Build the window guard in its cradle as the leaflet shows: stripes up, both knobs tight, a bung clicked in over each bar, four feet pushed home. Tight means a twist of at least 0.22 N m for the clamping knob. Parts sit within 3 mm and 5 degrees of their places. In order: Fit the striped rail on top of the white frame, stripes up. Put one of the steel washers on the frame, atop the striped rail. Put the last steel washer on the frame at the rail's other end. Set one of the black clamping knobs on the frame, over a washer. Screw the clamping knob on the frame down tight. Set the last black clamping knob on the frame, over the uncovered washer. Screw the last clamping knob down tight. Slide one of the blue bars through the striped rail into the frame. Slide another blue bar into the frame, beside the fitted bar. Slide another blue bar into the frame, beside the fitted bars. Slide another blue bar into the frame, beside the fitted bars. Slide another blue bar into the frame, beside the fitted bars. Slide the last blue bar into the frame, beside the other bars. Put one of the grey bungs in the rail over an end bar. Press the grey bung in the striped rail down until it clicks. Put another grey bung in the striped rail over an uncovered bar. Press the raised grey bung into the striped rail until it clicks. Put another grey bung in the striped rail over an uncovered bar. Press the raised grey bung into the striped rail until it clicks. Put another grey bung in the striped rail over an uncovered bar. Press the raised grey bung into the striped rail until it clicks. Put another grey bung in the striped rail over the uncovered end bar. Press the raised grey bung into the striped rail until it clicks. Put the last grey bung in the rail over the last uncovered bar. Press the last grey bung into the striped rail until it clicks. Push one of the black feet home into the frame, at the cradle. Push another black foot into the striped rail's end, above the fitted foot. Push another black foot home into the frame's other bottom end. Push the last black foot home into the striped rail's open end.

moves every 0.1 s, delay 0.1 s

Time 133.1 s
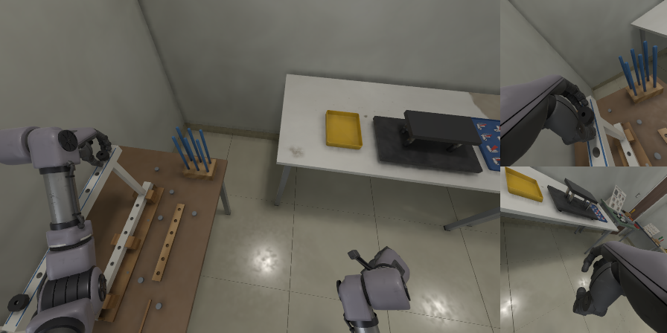C560 R592680270500600500585500552017t515524609i523569610m505544574r489540566l473537560e572648176 L389640340501600500533500406042t515482624i523425626m505425625r489460566l473462559e419631251 E494560

L500500502499443500500
L500500502499443501500
L500500501499443501500
L501501501498442501500
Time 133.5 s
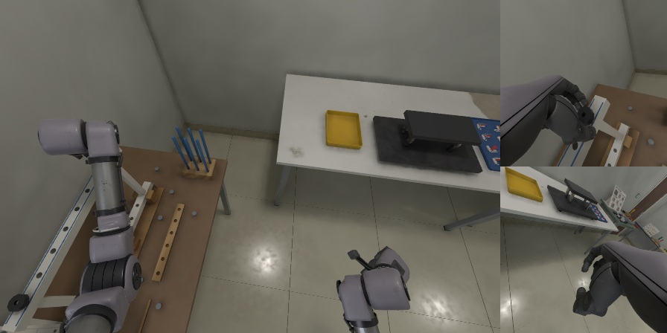C560 R592680270500600500585500552017t515524609i523569610m505544574r489540566l473537560e572648176 L389640341502600501591499459042t515481624i523425626m505425625r489460566l473462559e434627260 E494560

L500500501498444501500t500497500i500504500m500503500
L500499501498445501500t500495500i499506500m500505500
L500499500499451500500t500495500i499506500m500505500
L500499500499470500500t500495500i499506500m500505500
